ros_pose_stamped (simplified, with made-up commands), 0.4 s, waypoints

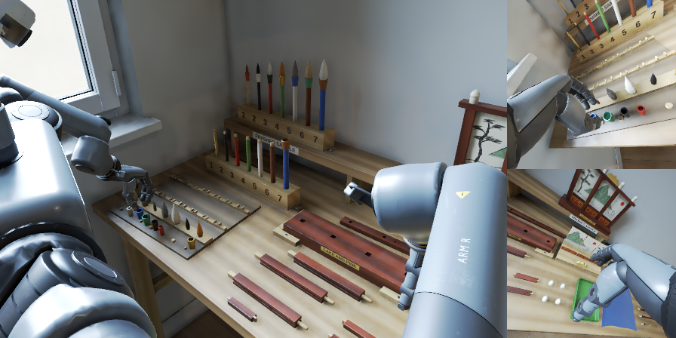R 538 -279 263, 0 0 -100, 100 0 0, 96, tips 17 -13 122, 29 106 123, 6 107 125, -18 107 121. L 292 463 79, 2 -2 -100, -82 -58 -1, 26, tips 17 -26 123, 26 -69 124, 6 -69 124, -13 -40 67. Base. Camera 113 -542 711, 41 77 -49, 87 -49 -5
right_pose: {position: {x: 0.5384, y: -0.2790, z: 0.2625}, orientation: {x: -0.707, y: -0.707, z: 0.000, w: 0.000}}
right_gripper: {position: 0.0960}
right_thumb: {thumb_x: 0.0168, thumb_y: -0.0127, thumb_z: 0.1219}
right_index: {index_x: 0.0291, index_y: 0.1060, index_z: 0.1235}
right_middle: {middle_x: 0.0056, middle_y: 0.1070, middle_z: 0.1246}
right_ring: {ring_x: -0.0180, ring_y: 0.1068, ring_z: 0.1211}
left_pose: {position: {x: 0.2915, y: 0.4627, z: 0.0787}, orientation: {x: 0.888, y: -0.459, z: 0.015, w: 0.001}}
left_gripper: {position: 0.0264}
left_thumb: {thumb_x: 0.0167, thumb_y: -0.0257, thumb_z: 0.1231}
left_index: {index_x: 0.0255, index_y: -0.0687, index_z: 0.1242}
left_middle: {middle_x: 0.0056, middle_y: -0.0685, middle_z: 0.1243}
left_ring: {ring_x: -0.0131, ring_y: -0.0402, ring_z: 0.0667}
base: {forward: 0.0000, left: 0.0000, turn_left: 0.000}

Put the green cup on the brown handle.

right_pose: {position: {x: 0.5383, y: -0.2795, z: 0.2623}, orientation: {x: -0.707, y: -0.707, z: 0.000, w: 0.000}}
left_pose: {position: {x: 0.2931, y: 0.4481, z: 0.0508}, orientation: {x: 0.888, y: -0.459, z: 0.015, w: 0.001}}
left_gripper: {position: 0.0266}
left_index: {index_x: 0.0251, index_y: -0.0688, index_z: 0.1242}
left_middle: {middle_x: 0.0056, middle_y: -0.0686, middle_z: 0.1242}
left_ring: {ring_x: -0.0132, ring_y: -0.0402, ring_z: 0.0669}
